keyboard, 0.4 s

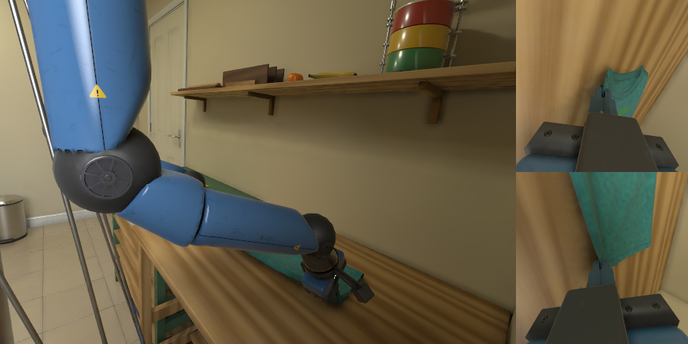R 198 368 479, 39 82 42, 55 -57 61, 3. L -83 368 738, 39 82 42, 56 -57 60, 4. Base. Camera 397, 2 21 98, 100 -8 0

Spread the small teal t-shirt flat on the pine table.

R> a7 f5 s7 i1 x2 L> a11 f4 s11 q1 x4
